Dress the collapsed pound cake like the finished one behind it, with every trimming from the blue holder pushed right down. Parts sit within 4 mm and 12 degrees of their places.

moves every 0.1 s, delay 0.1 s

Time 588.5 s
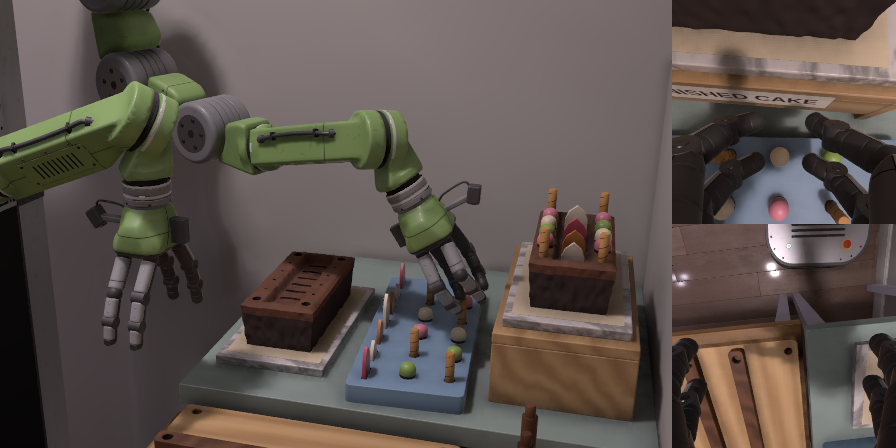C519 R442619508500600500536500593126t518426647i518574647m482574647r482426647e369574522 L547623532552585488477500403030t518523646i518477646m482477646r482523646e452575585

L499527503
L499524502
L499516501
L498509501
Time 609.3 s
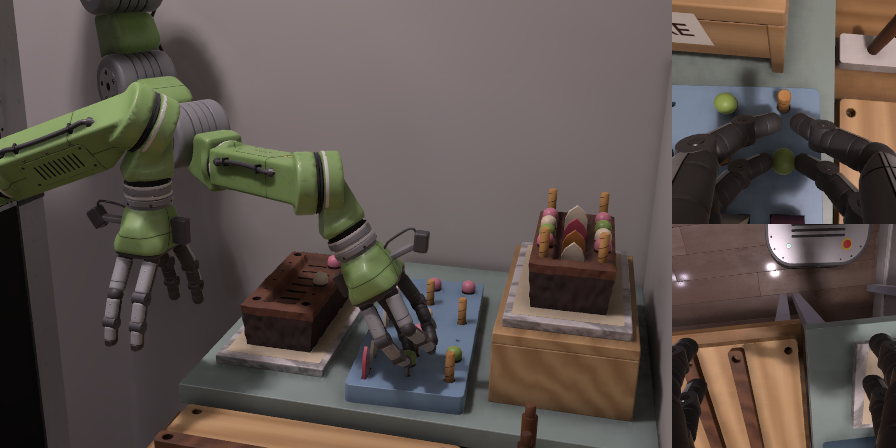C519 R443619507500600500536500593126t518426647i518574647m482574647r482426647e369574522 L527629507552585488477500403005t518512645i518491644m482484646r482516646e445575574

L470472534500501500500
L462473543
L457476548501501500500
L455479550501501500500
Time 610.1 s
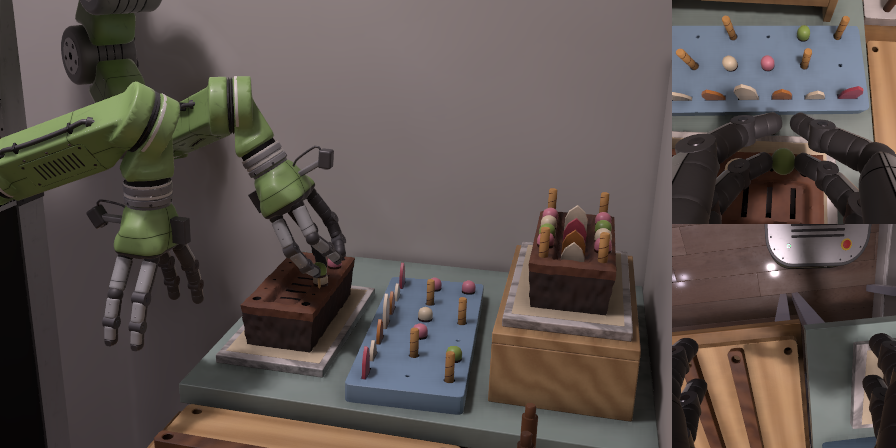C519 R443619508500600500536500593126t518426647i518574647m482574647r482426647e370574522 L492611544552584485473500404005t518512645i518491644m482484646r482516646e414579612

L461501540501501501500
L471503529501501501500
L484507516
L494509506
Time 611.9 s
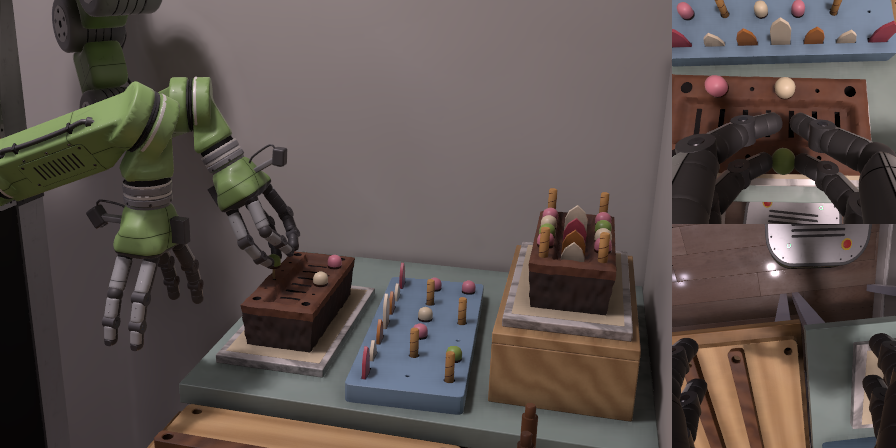C519 R443619508500600500536500593126t518426647i518574647m482574647r482426647e370575522 L480616557551585485472500404005t518512645i518491644m482484646r482516646e404579627

L500513500
L499512500
L499509500
Le500518499
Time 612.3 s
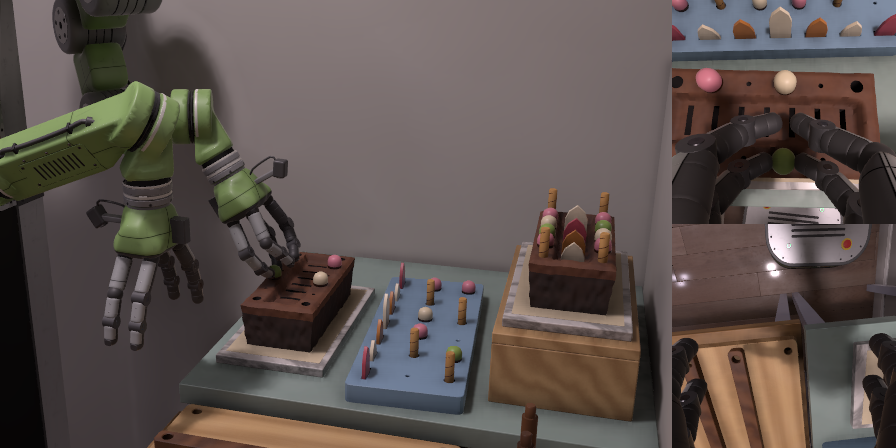C519 R443619508500600500536500593126t518426647i518574647m482574647r482426647e370575522 L480621557551585485472500404005t518512645i518491644m482484646r482516646e403580627

Le501518499
Le500513499
Le500508500
Le500508500
Le500508500
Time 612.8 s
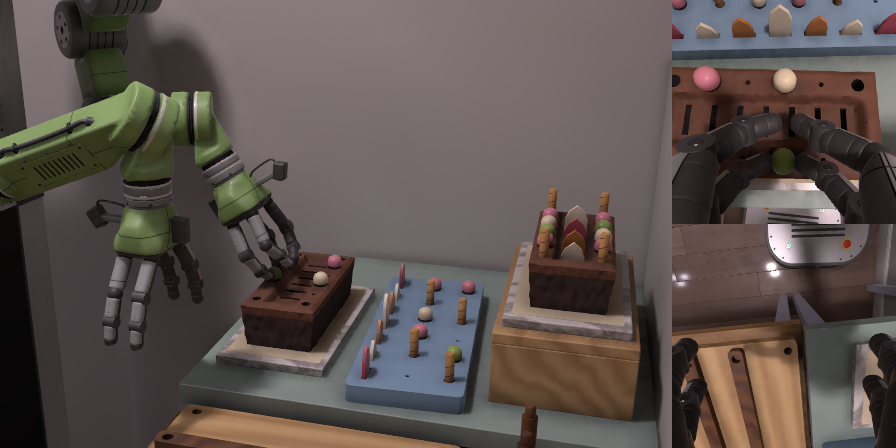C519 R443619508500600500536500593126t518426647i518574647m482574647r482426647e370575522 L480621557551585485472500404005t518512645i518491644m482484646r482516646e403582627

hold
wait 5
Lt500502501i500497501m500504499r500496499
Lt500507501i500492502m500499500r500502500
Lt500511502i500487503m500494501r500506501
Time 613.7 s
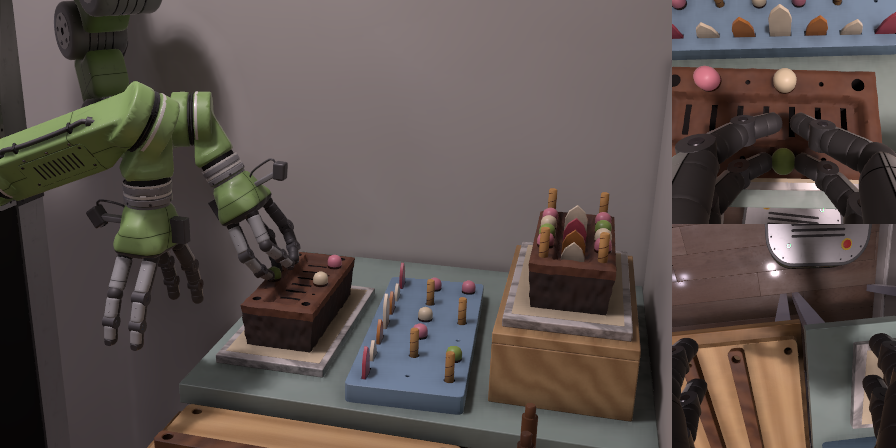C519 R443619508500600500536500593126t518426647i518574647m482574647r482426647e370575522 L480621557551585485472500404007t518513645i518489644m482483646r482516646e404582627

Li500489502m500493500r500507500
L500499500m500494500r500506500
Lt500502500m500497500r500503500
hold
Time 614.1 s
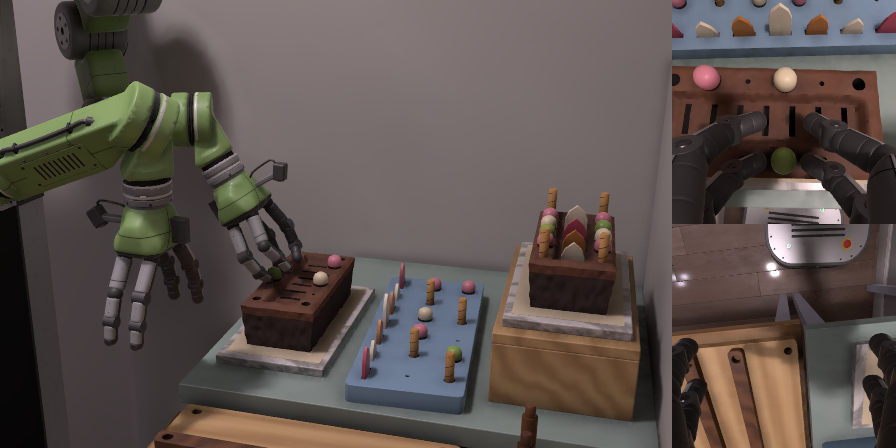C519 R443619508500600500536500593126t518426647i518574647m482574647r482426647e370575522 L480621557551585485472500404029t518523647i518478646m482477646r482523646e403582627

Li500499500
L500499500
L500497500
L499491500e501502499
Re500500500 L500484500e503505496
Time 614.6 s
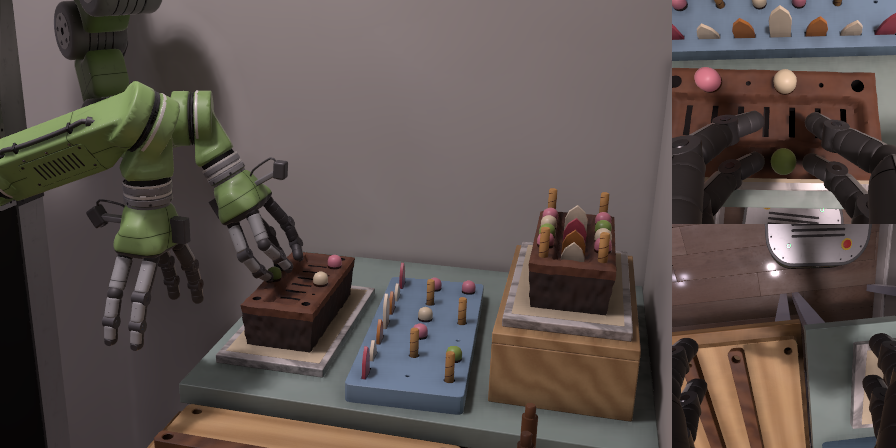C519 R443619508500600500536500593126t518426647i518574647m482574647r482426647e370575522 L480620557551585485472500404031t518523646i518477646m482476646r482524646e404582627

L515483504501500503500e507504483
L535486509502499507500e516500469
L552493514504498511500e531498458
L562499517505498513500
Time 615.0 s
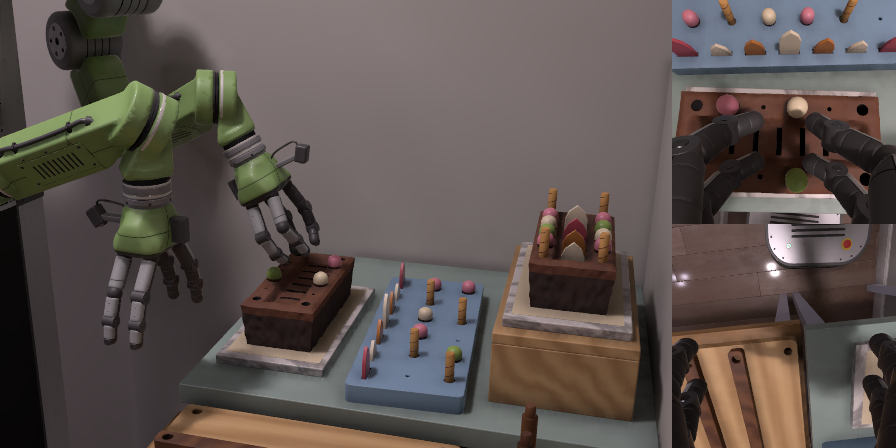C519 R442619508500600500536500593126t518426647i518574647m482574647r482426647e370574522 L489614559545588487472500404031t518523646i518476646m482476646r482524646e407584620

L567504519505499514500
L568507520504498514500
L567510521504498514500
L566513521504498513500
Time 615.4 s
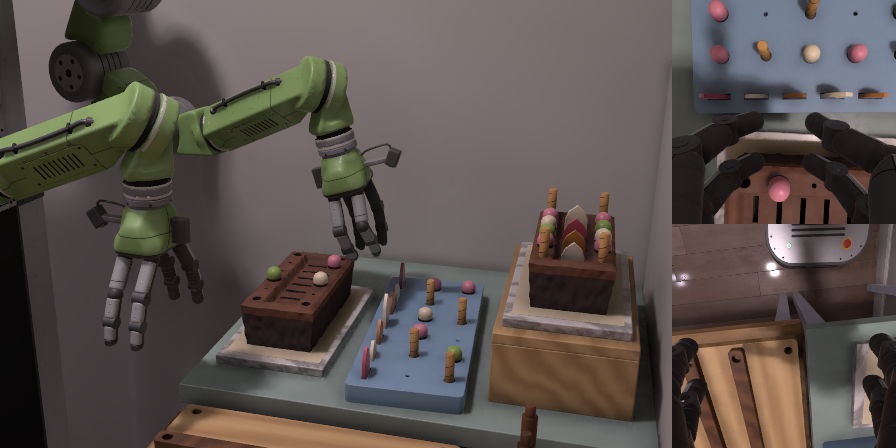C519 R443619507500600500536500593126t518426647i518574647m482574647r482426647e369574522 L516617567526596494475501403031t518523646i518476646m482476646r482524646e429580604

L563514521503498512500
L560514520503498512500
L551512518502499510500
L541510514502499508500
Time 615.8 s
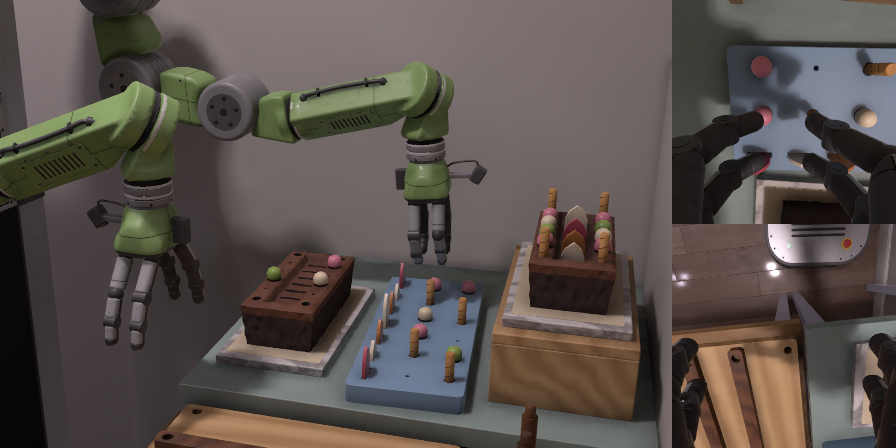C519 R443619508500600500536500593126t518426647i518574647m482574647r482426647e369574522 L541623576506600499477500403031t518523646i518476646m482476646r482524646e460569599

L524507508501499505500
hold
hold
L497499499
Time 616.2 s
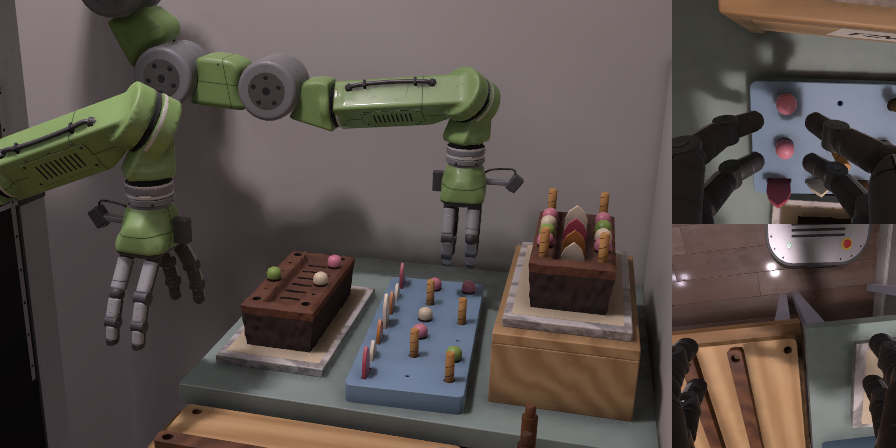C519 R443619508500600500536500593126t518426647i518574647m482574647r482426647e369574522 L550625579500600499478499403031t518523646i518476646m482476646r482524646e475561598

hold
hold
L500501499
L499501498
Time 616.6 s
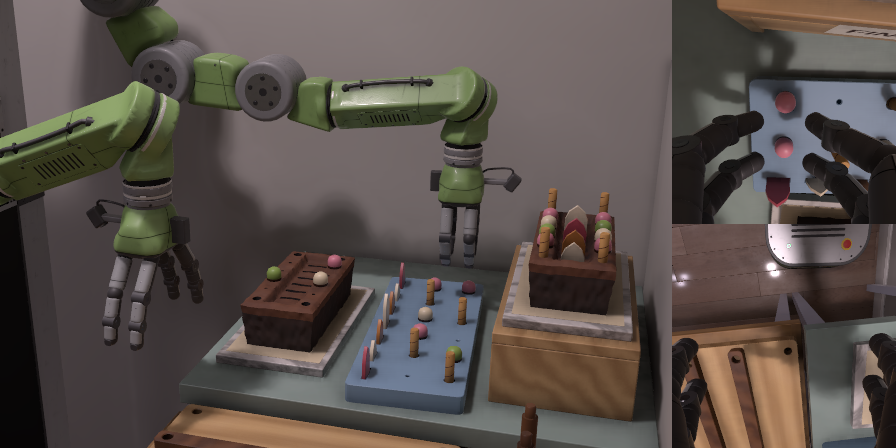C519 R443619508500600500536500593126t518426647i518574647m482574647r482426647e369574522 L550625579500600500478500403031t518523646i518476646m482476646r482524646e475561598

hold
hold
hold
hold
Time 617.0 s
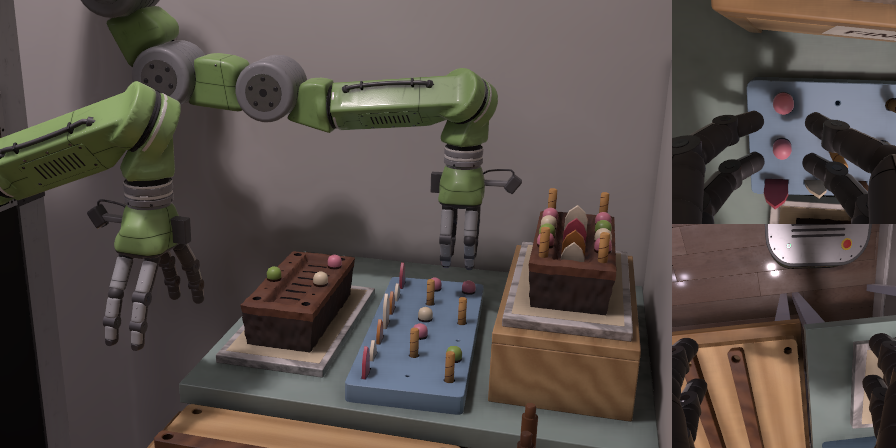C519 R443619508500600500536500593126t518426647i518574647m482574647r482426647e369574522 L550626578500600500478500403031t518523646i518476646m482476646r482524646e475561597

L499510501e502497499
L499521501
L499525501
L499521501
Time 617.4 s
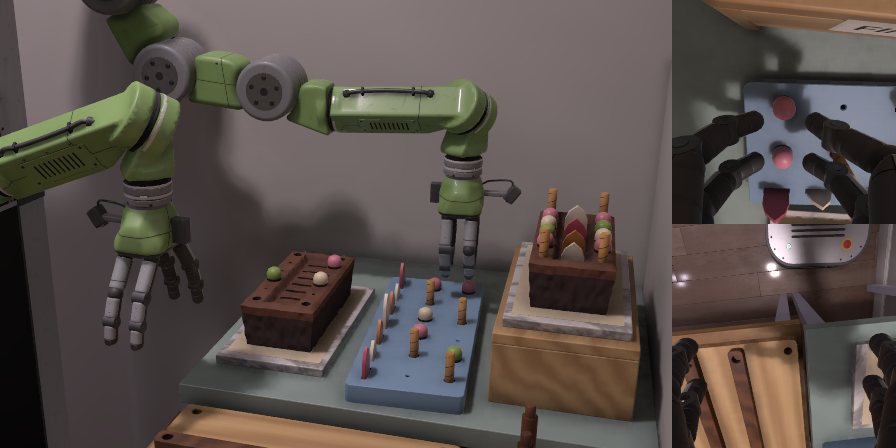C519 R443619508500600500536500593126t518426647i518574647m482574647r482426647e369574522 L550633578500600500478500403031t518523646i518476646m482476646r482524646e475562597

L499514500500500500500
L499508500
L499503500
hold
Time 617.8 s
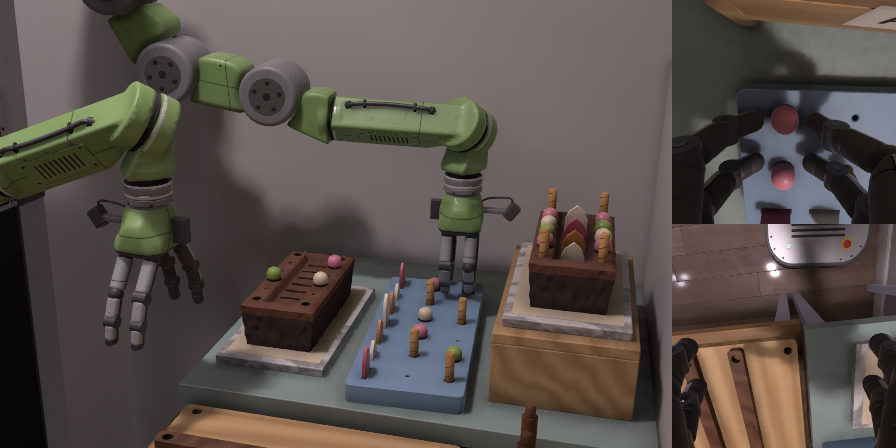C519 R443619508500600500536500593126t518426647i518574647m482574647r482426647e369574522 L550637579500600500478500403031t518523646i518476646m482476646r482524646e476563597

hold
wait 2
L498499500
L498498501
hold
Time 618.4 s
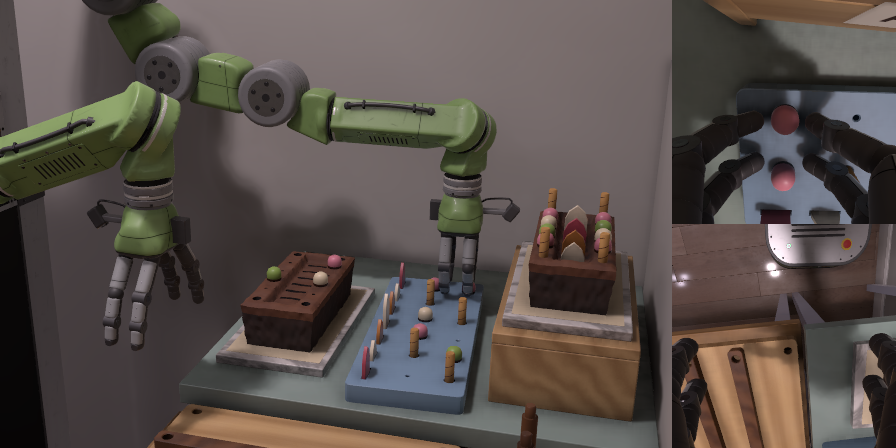C519 R443619508500600500536500593126t518426647i518574647m482574647r482426647e369574522 L550637579500600500478500403031t518523646i518476646m482476646r482524646e476563597

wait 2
Lt500495500i500505500m500505500r500495500
Lt500489500i500511500m500510500r500489500
Lt500498499i500504499m500504499r500496499
Lt500495498i500508497m500508497r500492497
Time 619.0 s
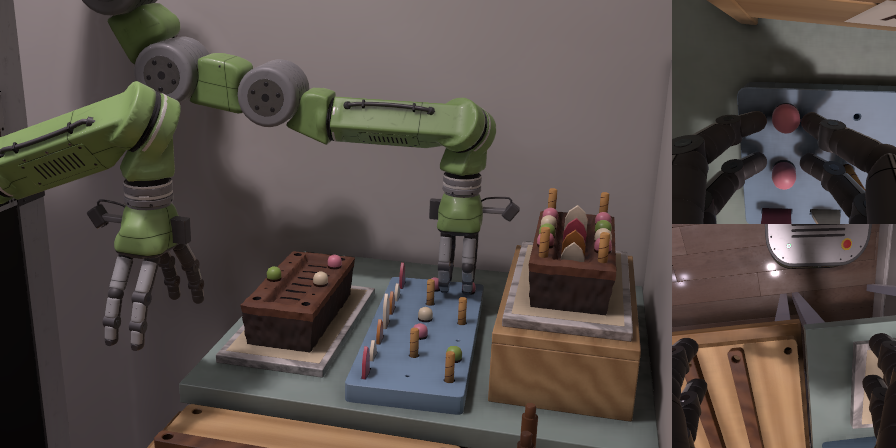C519 R443619508500600500536500593126t518426647i518574647m482574647r482426647e369574522 L550637579500600500478500403022t518518647i518481647m482480646r482520647e476563597

Li500507497m500506498r500494497
Lt500494498i500507498m500506498r500494498
L499493500t500495499
L500483500m500502500r500498500
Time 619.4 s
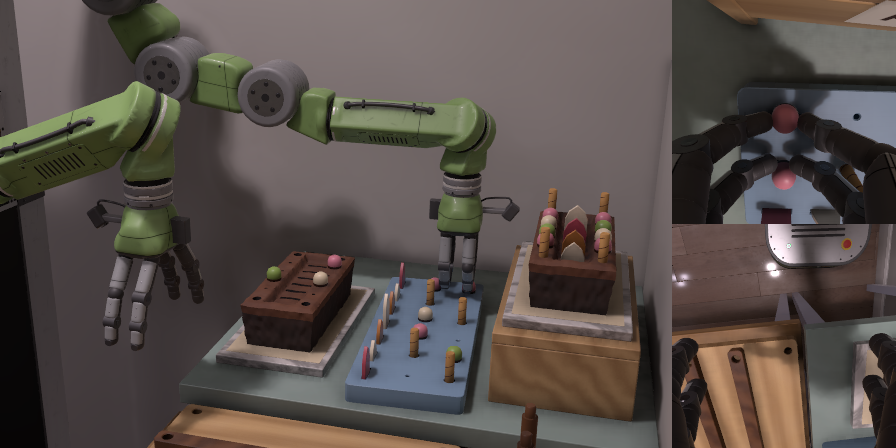C519 R443619508500600500536500593126t518426647i518574647m482574647r482426647e369574522 L550637579500600500478500403017t518517646i518484645m482488644r482512644e476563597

L493474500
L477471500i500507498e479504503
L459472500500501500500t500495499i500508498m500501500r500499500e462513505
L444474500
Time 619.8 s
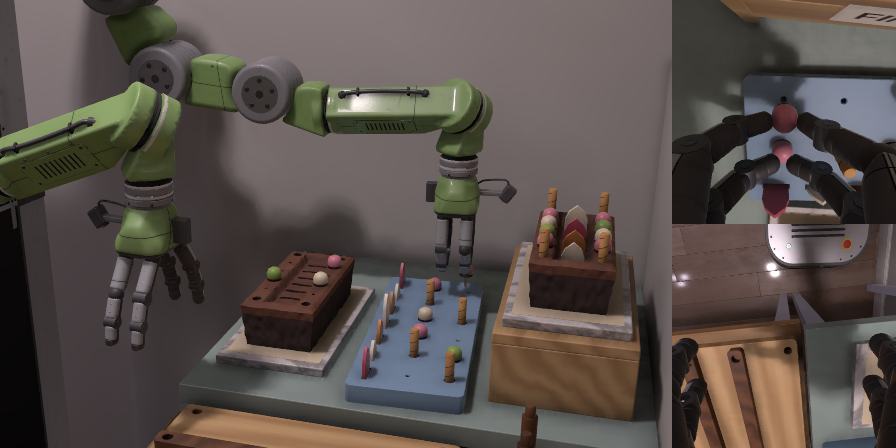C519 R443619508500600500536500593126t518426647i518574647m482574647r482426647e369574522 L547628579500600500478500403016t518516646i518484646m482490644r482510644e471563598

L434477500501502500500
L429479500t500493498m500502500r500499500
L428482499501502501500
L428486498e444507513
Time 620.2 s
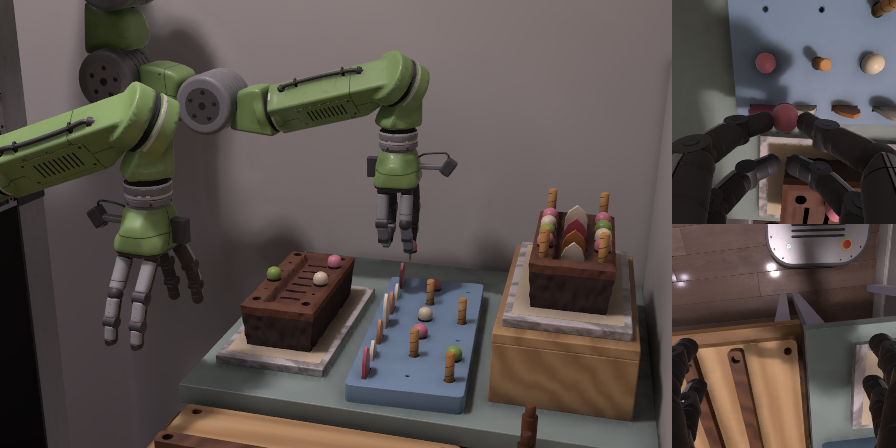C519 R443619508500600500536500593126t518426647i518574647m482574647r482426647e369573522 L518617579503600500475501403015t518516647i518484646m482491644r482509644e441567603

L428491498500502503500e446510514
Re500500500 L429496498e448511517
L436499498500502502500e453505518
L448502498e463503516
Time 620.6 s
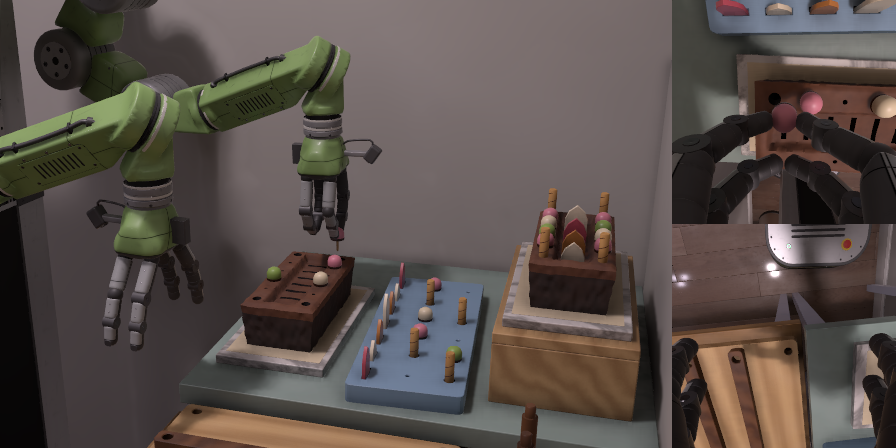C519 R443619508500600500536500593126t518426647i518574647m482574647r482426647e369573522 L490613578502600500473501404015t518516647i518484646m482492644r482509644e419572610

L465504498500501502500
L483508498
L495508499
L500505500500500502500
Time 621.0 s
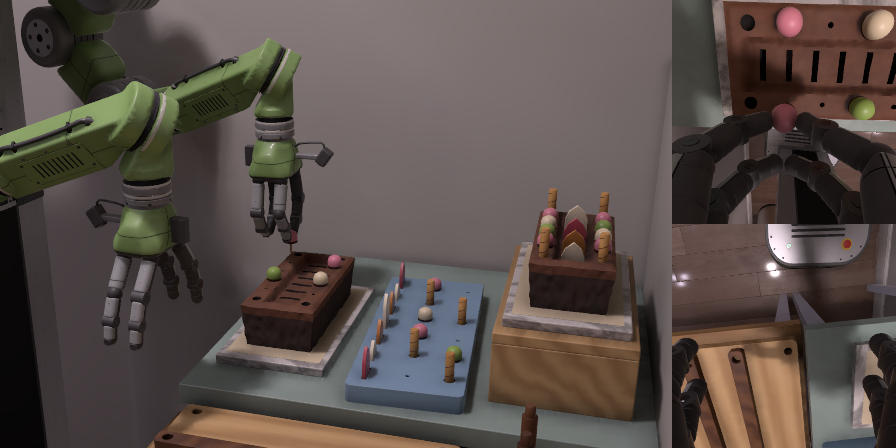C519 R442619508500600500536500593126t518426647i518574647m482574647r482426647e369573522 L478615577501600500472501404015t518516647i518484646m482492644r482509644e413573613

hold
hold
hold
L499501499
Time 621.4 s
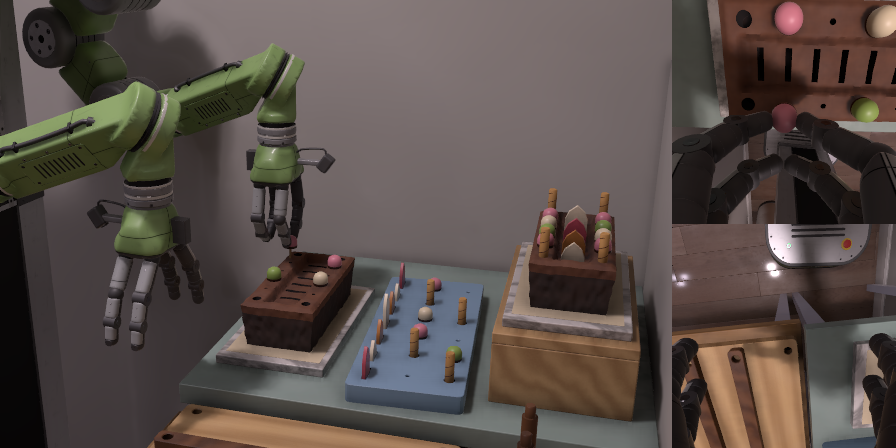C519 R443619508500600500536500593126t518426647i518574647m482574647r482426647e369573522 L478616577500600500472500404015t518516647i518484646m482492644r482509644e413573613

L499502499
L499504499
L499505500
L499509500
